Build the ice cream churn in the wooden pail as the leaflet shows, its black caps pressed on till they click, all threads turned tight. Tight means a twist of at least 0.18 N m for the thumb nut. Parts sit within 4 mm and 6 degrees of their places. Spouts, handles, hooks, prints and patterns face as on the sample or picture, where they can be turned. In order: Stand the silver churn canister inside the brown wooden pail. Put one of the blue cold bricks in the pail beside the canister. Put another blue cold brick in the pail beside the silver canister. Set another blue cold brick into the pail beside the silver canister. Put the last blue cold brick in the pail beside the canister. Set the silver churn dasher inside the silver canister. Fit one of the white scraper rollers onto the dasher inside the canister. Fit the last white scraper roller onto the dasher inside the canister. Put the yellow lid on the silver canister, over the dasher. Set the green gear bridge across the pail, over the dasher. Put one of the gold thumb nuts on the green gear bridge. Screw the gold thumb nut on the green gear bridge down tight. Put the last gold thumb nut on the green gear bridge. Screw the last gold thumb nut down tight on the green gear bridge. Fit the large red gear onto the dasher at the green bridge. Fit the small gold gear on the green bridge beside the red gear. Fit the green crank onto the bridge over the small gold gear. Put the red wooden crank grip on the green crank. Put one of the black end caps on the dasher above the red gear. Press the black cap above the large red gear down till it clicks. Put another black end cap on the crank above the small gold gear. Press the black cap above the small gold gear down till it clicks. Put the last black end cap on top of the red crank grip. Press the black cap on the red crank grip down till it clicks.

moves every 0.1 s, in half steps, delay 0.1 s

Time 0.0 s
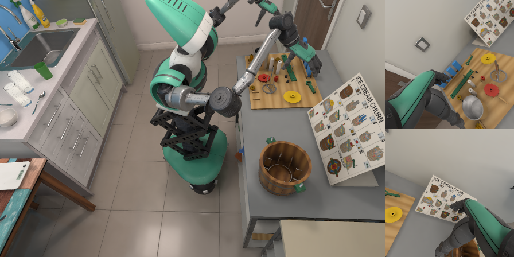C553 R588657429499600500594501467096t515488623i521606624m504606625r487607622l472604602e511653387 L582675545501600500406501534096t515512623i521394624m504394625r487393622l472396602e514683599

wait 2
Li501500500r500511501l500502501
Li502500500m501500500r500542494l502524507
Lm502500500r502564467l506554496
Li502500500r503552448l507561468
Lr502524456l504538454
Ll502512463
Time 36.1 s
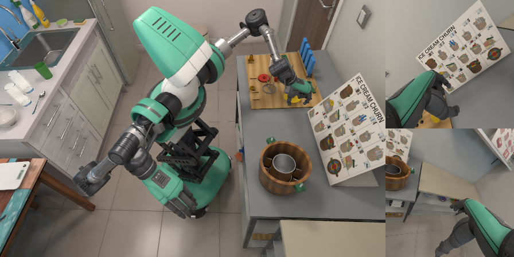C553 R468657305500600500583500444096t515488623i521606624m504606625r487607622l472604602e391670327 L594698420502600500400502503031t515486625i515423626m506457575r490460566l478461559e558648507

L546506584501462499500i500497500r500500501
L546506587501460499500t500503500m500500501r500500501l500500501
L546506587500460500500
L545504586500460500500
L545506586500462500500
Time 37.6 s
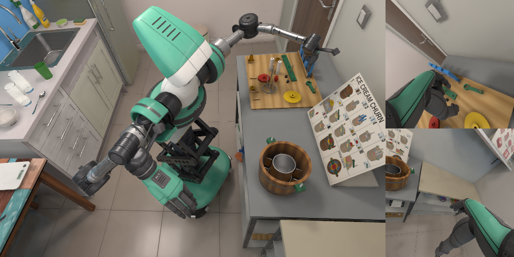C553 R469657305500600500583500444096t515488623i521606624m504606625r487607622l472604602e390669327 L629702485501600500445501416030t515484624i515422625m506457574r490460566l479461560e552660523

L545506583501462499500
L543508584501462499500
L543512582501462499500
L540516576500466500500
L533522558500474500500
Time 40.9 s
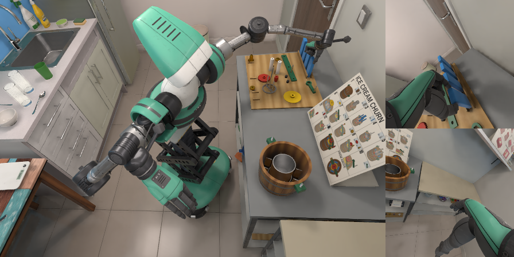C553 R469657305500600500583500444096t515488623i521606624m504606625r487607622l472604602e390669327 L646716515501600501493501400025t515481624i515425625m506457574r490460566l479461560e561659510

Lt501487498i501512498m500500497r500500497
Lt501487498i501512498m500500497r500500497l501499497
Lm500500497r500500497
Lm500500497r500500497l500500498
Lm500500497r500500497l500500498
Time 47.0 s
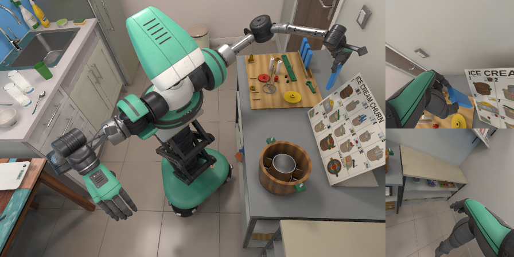C553 R427657306500600500565500424096t515488623i521606624m504606625r487607622l472604602e357669348 L637674443506600501418505443024t516480624i516427626m506455563r490457556l478458551e562649495

L464502459500540500500
L464502459500540500500
L464500457499540499500
L464500457499540499500
L464502457499540499500
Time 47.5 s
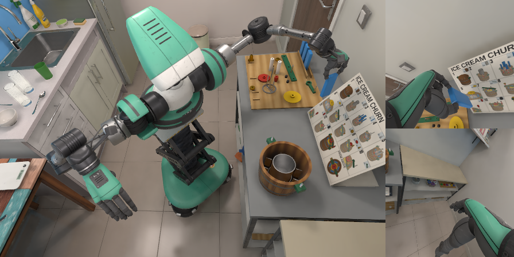C553 R427657306500600500565500424096t515488623i521606624m504606625r487607622l472604602e357669348 L628674433507600499403506475024t516480624i516427626m506455563r490457556l478458551e561653499

L467502457499540499500
L467500457500538497500
L467500457500538497500
L467502457500540500500
L470502457500540500500
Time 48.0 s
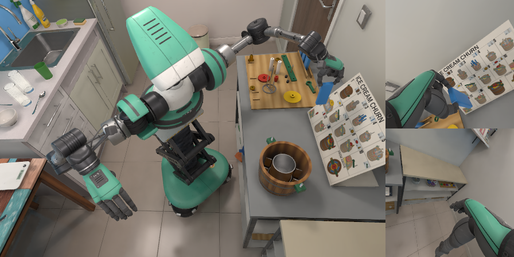C553 R427657306500600500565500424096t515488623i521606624m504606625r487607622l472604602e357669348 L619675422508600497401508508024t516480624i516427626m506455563r490457556l478458551e561656502

L468502455499540499500
L470500454499540499500
L471500458499538499500
L481500473499524499500
hold
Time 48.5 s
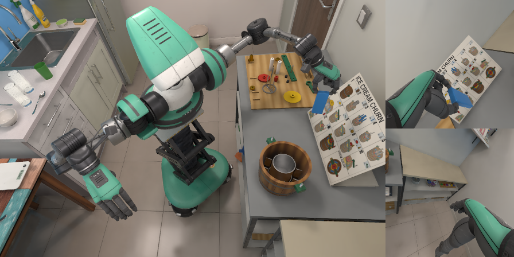C553 R427657306500600500565500424096t515488623i521606624m504606625r487607622l472604602e357669348 L611675410508600494409509541024t516480624i516427626m506455563r490457556l478458551e561656501

L500500500499502501500
hold
hold
hold
hold
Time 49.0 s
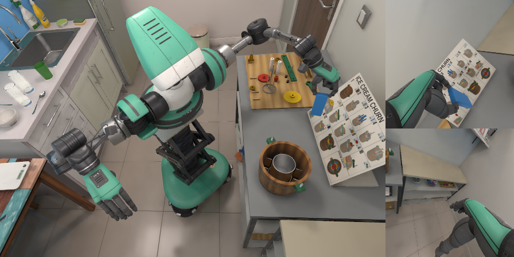C553 R427657306500600500565500424096t515488623i521606624m504606625r487607622l472604602e357669348 L610675409507600493412509546024t516480624i516427626m506455563r490457556l478458551e561656502

L488500483499514499500
L477500463499530499500
L471500452500540497500
L471500452499540499500e506496489
L471502452499540499500
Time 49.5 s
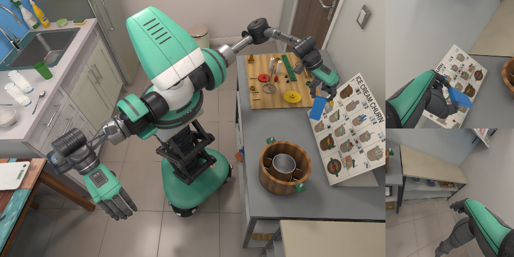C553 R427657306500600500565500424096t515488623i521606624m504606625r487607622l472604602e357669348 L607675403507599492420510559024t516480624i516427626m506455563r490457556l478458551e561655500

L474502452499540499500
L474500452497542497500
L474500452496540499500t500487497
L474502452497540500500
L474502452497540500500
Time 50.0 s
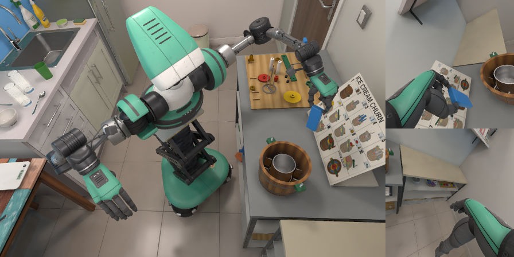C553 R427657306500600500565500424096t515488623i521606624m504606625r487607622l472604602e357669348 L600676391505599489446512583024t516480624i516427626m506455563r490457556l478458551e562652496

L475502451497540500500
L477502452497540500500
L477500449499540499500
L478502451497540497500
L478502451497540500500
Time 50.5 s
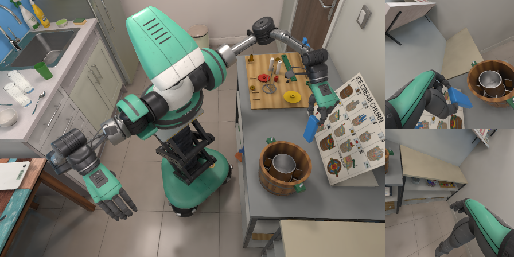C553 R427657306500600500565500424096t515488623i521606624m504606625r487607622l472604602e357669348 L594677378501599487477513596023t515479624i516426626m506455563r490457556l478458551e564648488

L478502451497540500500
L480500449497540500500
L480502449499540499500
L480502449497540500500
L480502449497540500500
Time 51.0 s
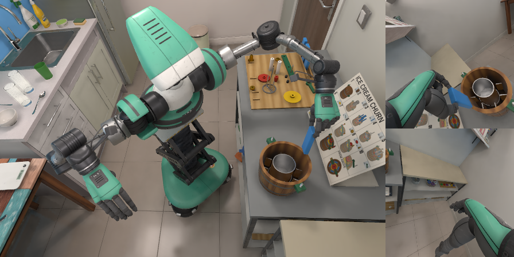C553 R427657306500600500565500424096t515488623i521606624m504606625r487607622l472604602e357669348 L588677365497599485512515598023t515479624i516426626m506455563r490457556l478458551e567646474

L481500451497538500500
L482500452499536499500
L485500461497530500500
L487500470497522500500
L491500483497514500500
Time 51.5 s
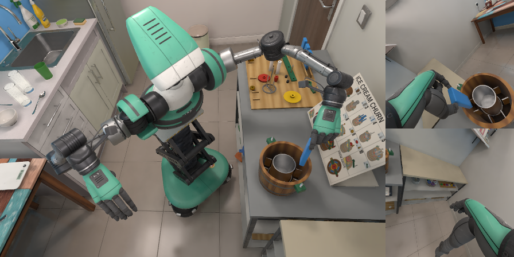C553 R427657306500600500565500424096t515488623i521606624m504606625r487607622l472604602e357669348 L584678353493599486542516589023t515479624i516426626m506455563r490457556l478458551e568648456

L496500493
hold
L500498500500500500500
hold
hold
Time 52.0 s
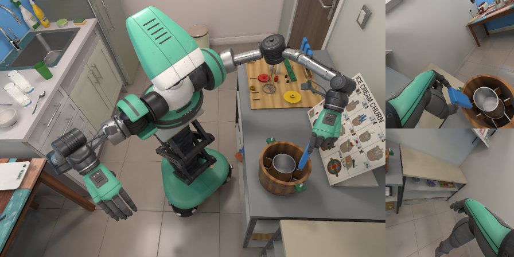C553 R427657306500600500565500424096t515488623i521606624m504606625r487607622l472604602e357669348 L583678350492599485548517586023t515479624i516426626m506455563r490457556l478458551e567649452

hold
L500512500
L500528500
L501552501
L501566501
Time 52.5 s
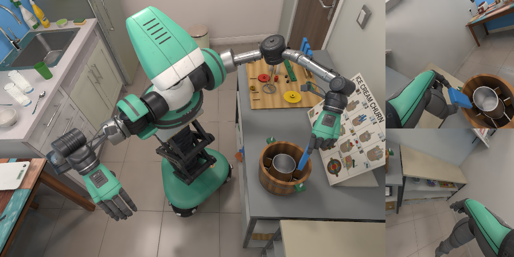C553 R427657306500600500565500424096t515488623i521606624m504606625r487607622l472604602e357669348 L582681350492599485548517586023t515479624i516426626m506455563r490457556l478458551e568649453

L500568500
L500556500
L499534501
L499516501
L499504501
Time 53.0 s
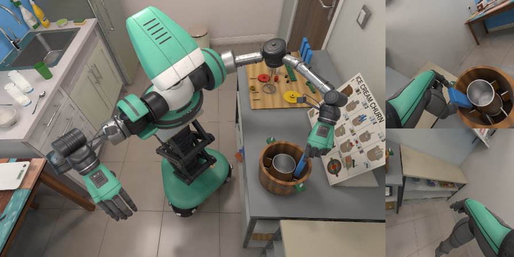C553 R427657306500600500565500424096t515488623i521606624m504606625r487607622l472604602e357669348 L583695350492599485548517586023t515479624i516426626m506455563r490457556l478458551e570655454

hold
hold
hold
hold
L501500499
L504504499
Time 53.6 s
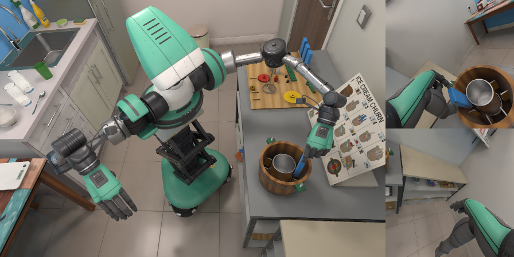C553 R427657306500600500565500424096t515488623i521606624m504606625r487607622l472604602e357669348 L583696350492599485548517586023t515479624i516426626m506455563r490457556l478458551e570655455

L506508497497502500500
L504510499
L503510500
L501508501
L500506503
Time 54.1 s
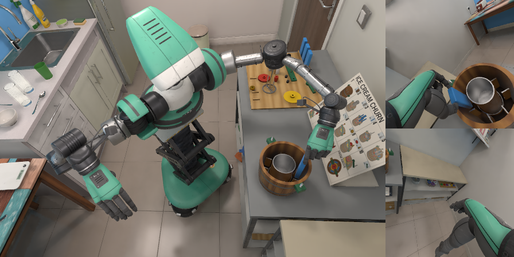C553 R427657306500600500565500424096t515488623i521606624m504606625r487607622l472604602e357669348 L584698350492598484548518586023t515479624i516426626m506455563r490457556l478458551e570656454

L500502503501500499500
L500500503504500499500
L500500500506500497500
L499506496506500497500
L497508494506500497500
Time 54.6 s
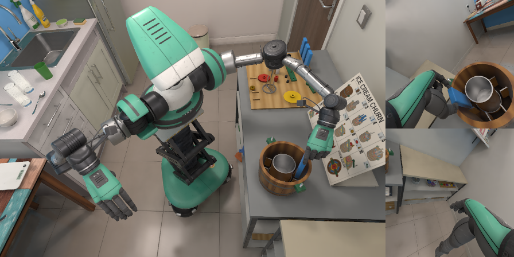C553 R427657306500600500565500424096t515488623i521606624m504606625r487607622l472604602e357669348 L584699350493599486548515586023t515479624i516426626m506455563r490457556l478458551e570656454

L496510493506500497500
L496508493506500494500
L497506494504500496500
hold
hold
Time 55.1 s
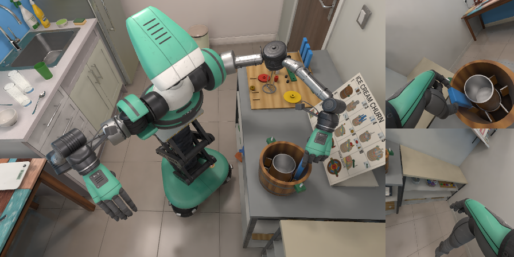C553 R427657306500600500565500424096t515488623i521606624m504606625r487607622l472604602e357669348 L583701349496599490549510587023t515479624i516426626m506455563r490457556l478458551e569655451

L499500501t502488498i501513497
L499502499501500499500
L496506496504500499500
L494512492507500496500
L493520487510500496500
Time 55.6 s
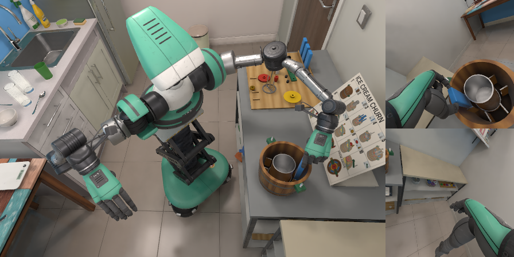C553 R427657306500600500565500424096t515488623i521606624m504606625r487607622l472604602e357669348 L583702348496600492549509587024t516480624i515427625m506455563r490457556l478458551e569655450

L494528489508500494500
L496534493506500497500
L497538497
L499538499t500487498
L500532500
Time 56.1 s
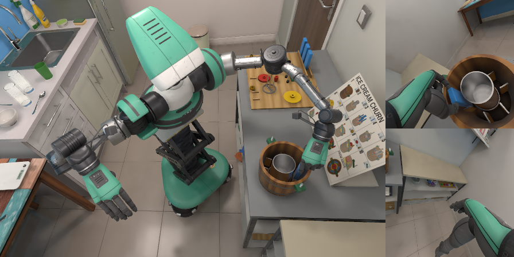C553 R427657306500600500565500424096t515488623i521606624m504606625r487607622l472604602e357669348 L582710346499600497549503587024t516480624i515427625m506455563r490457556l478458551e568656446

L500522500
L500512500
L499508501
L499506501
hold
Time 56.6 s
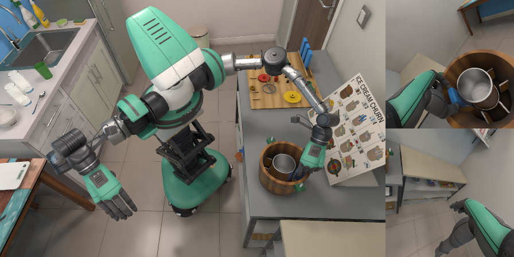C553 R427657306500600500565500424096t515488623i521606624m504606625r487607622l472604602e357669348 L581715346499600497549503587024t516480624i515427625m506455563r490457556l478458551e569658446

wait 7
L501502501
hold
hold
hold
Lt500493499i501506499
Lt500501500i500501500
Li500499500
Lt500502500i500499500
Lt500502500i500498500
Lt500502500i500498500
hold
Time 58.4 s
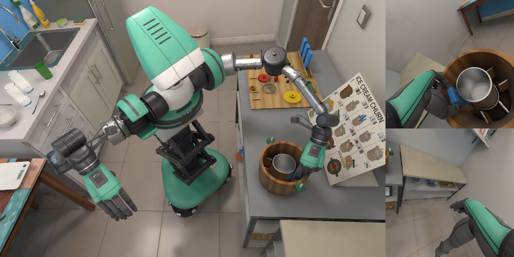C553 R427657306500600500565500424096t515488623i521606624m504606625r487607622l472604602e357669348 L582715346499600497549503587027t516482624i515424625m506455563r490457556l478458551e569659446

hold
hold
Lt500501500m500500501r500500501l500500501
L500494500
L500488500
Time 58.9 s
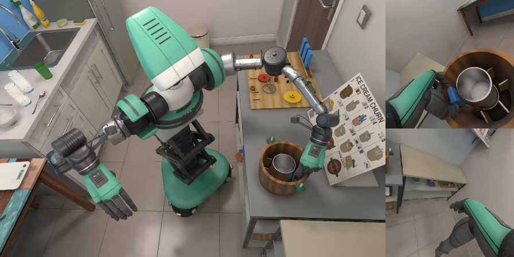C553 R427657306500600500565500424096t515488623i521606624m504606625r487607622l472604602e357669348 L582715346499600497549503587029t516484624i515423625m506455563r490457556l478458551e569659446

L500474500
L500458500
L500450500i500501500m500501501r500501501l500501501
L499452499i500501500m500501505r500502503l501502503
L500464500i499500500m500500506r500501503l501502505
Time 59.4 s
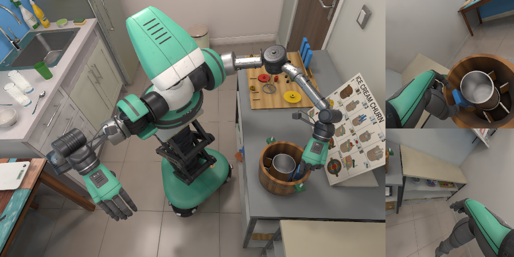C553 R427657306500600500565500424096t515488623i521606624m504606625r487607622l472604602e357669348 L582708346499600497549503587030t516484624i515423625m506456564r490457557l478458552e568656446

L500476500i500499500m500500506r500503504
L500490500t499500500m500500506r500501505l500500503
L500496500l500500502
Lr500499504
Lr500500502l501500501
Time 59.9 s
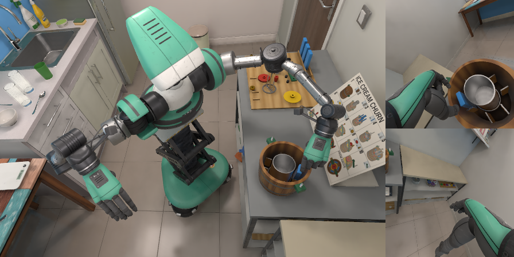C553 R427657306500600500565500424096t515488623i521606624m504606625r487607622l472604602e357669348 L582703346499600497549503587029t515484624i515423625m506457573r490460564l478460557e567654445

Ll501500501
L500498503500498500500
L503498511500494500500l500501501
L507500521501488499500
L515500539501478499500
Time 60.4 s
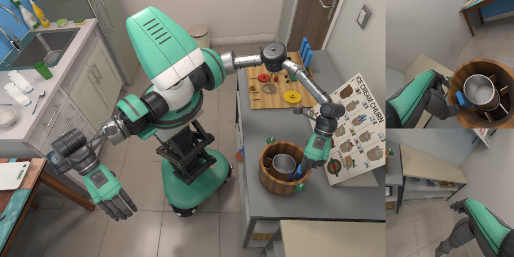C553 R427657306500600500565500424096t515488623i521606624m504606625r487607622l472604602e357669348 L582703347499600497547503588030t515484624i515423625m506456574r490460566l479461559e568654447

L518500556500470500500
L525498569499464501500
L525500572500460500500
L525500572500460500500
L523500573500460500500
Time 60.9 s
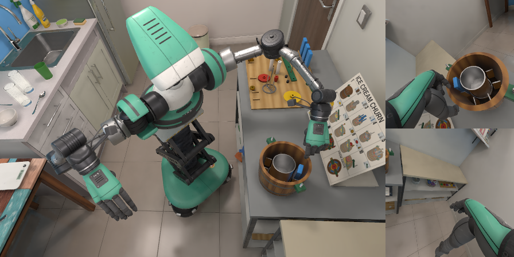C553 R427657306500600500565500424096t515488623i521606624m504606625r487607622l472604602e357669348 L588703362500600497520503598030t515484624i515423625m506456574r490460566l478461559e569651465

L525500572500460500500
L525500572501460501500
L525500572501460501500
L525500572500460500500
L526500570501460499500e485530567
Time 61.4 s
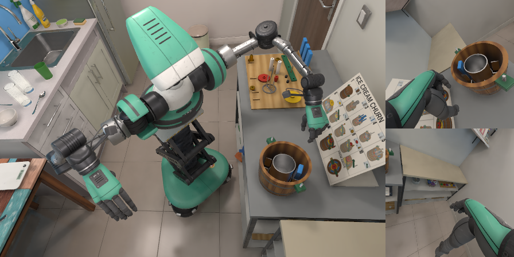C553 R427657306500600500565500424096t515488623i521606624m504606625r487607622l472604602e357669348 L594703381500600497485503599030t515484624i515423625m506456574r490460566l478461559e567651485

L526500570503460500500e487540560
L525500572503460500500
L525500572500460500500
L525500572500460500500
L525500572501460501500
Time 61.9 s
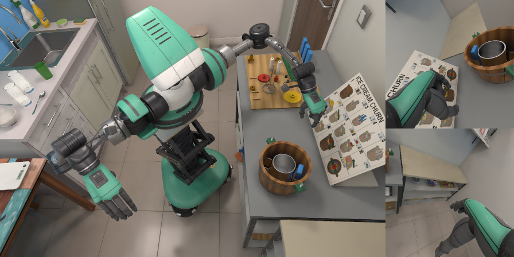C553 R427657306500600500565500424096t515488623i521606624m504606625r487607622l472604602e357669348 L600703399502600497452504588030t515484624i515423625m506456574r490460566l478461559e562662501

L525500572503460500500
L526500573503460500500
L526500573503460500500
L526500573501460501500
L526500573501460501500
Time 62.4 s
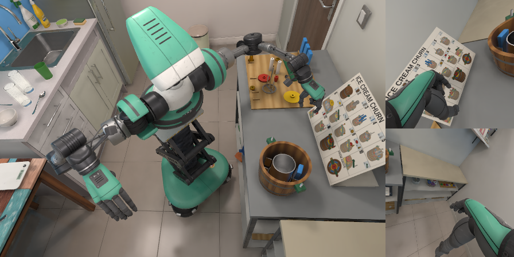C553 R427657306500600500565500424096t515488623i521606624m504606625r487607622l472604602e357669348 L606703417502600498425503566030t515484624i515423625m506456574r490460566l478461559e557678510

L526500573503460500500
L526500573503460500500
L526500573503460500500
L526500573501460501500
L523500568501462501500
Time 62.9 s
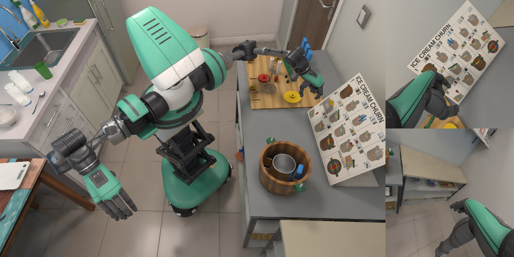C553 R427657306500600500565500424096t515488623i521606624m504606625r487607622l472604602e357669348 L613703435503600498407503537030t515484624i515423625m506456574r490460566l478461559e552690514

L516500546503476500500
L506500520503490500500
hold
hold
L500498500
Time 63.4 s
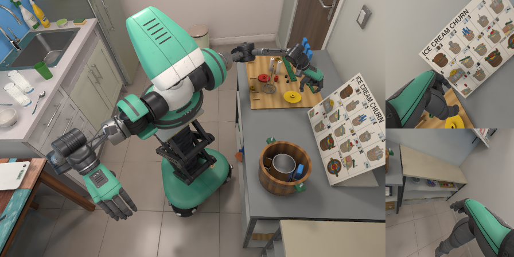C553 R427657306500600500565500424096t515488623i521606624m504606625r487607622l472604602e357669348 L616703442503600499403503523030t515484624i515423625m506456574r490460566l478461559e550693514

hold
hold
hold
L500498500
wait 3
L512500528500484500500e493502507
L520500556500468500500e489508509
L526502573500460500500e486514509
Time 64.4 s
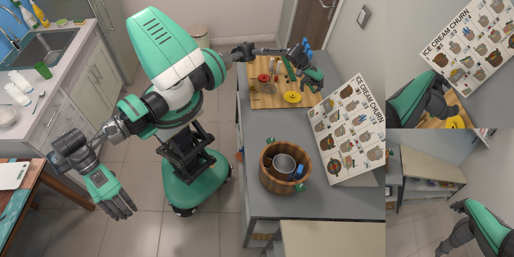C553 R427657306500600500565500424096t515488623i521606624m504606625r487607622l472604602e357669348 L616703444503600499402503520030t515484624i515423625m506456574r490460566l478461559e550693515

L525500572500460500500e489512506
L525500572500460500500
L525500572500460500500
L525500572500460500500
L525500572500460500500
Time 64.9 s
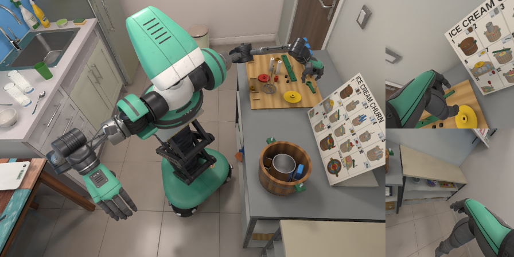C553 R427657306500600500565500424096t515488623i521606624m504606625r487607622l472604602e357669349 L623703462503600499401503486030t515484624i515423625m506456574r490460566l478461559e547696516

L526500570501460499500
L525500569503460500500
L523500570501460501500
L523500570500460500500
L526500570500460500500e506484503
